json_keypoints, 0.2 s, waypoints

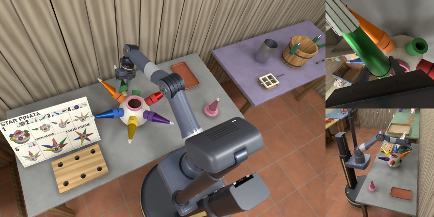R 601 197 229, -34 39 -86, 16 -87 -46, 54. Base. Camera -103 433 1275, 41 -32 -86, -45 -89 12
{"arm": {"points": [642.0, 149.9, 331.5, 595.5, 229.3, 245.9, 607.1, 164.4, 211.7]}, "base": [0.0, 0.0, 0.000]}

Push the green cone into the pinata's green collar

{"arm": {"points": [695.9, 64.1, 312.4, 677.5, 128.0, 208.0, 664.8, 71.1, 192.8]}, "base": [0.2, 0.0, 0.000]}
